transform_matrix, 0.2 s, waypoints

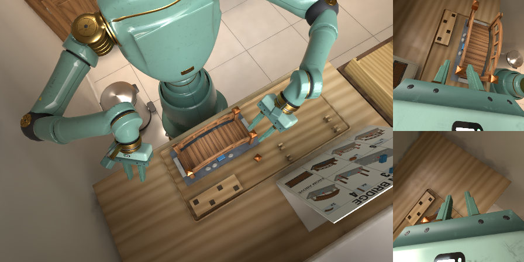R 497 -320 206, 45 -33 -83, -60 -80 -1, 30. L 541 78 169, 8 -64 -76, -99 -11 -1, 40. Base. Camera 715 -136 923, -34 6 -94, 45 89 -11
right matrix: 0.662 -0.596 0.454 0.497 -0.500 -0.803 -0.326 -0.320 0.559 -0.011 -0.829 0.206; gripper: 0.030
left matrix: 0.073 -0.994 0.081 0.541 -0.759 -0.108 -0.642 0.078 0.647 -0.015 -0.762 0.169; gripper: 0.040
base: 0.000 0.000 0.000

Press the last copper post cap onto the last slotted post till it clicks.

right matrix: 0.662 -0.596 0.453 0.498 -0.500 -0.803 -0.326 -0.320 0.558 -0.011 -0.830 0.206
left matrix: 0.170 -0.971 0.167 0.568 -0.726 -0.237 -0.645 0.078 0.667 -0.011 -0.745 0.174
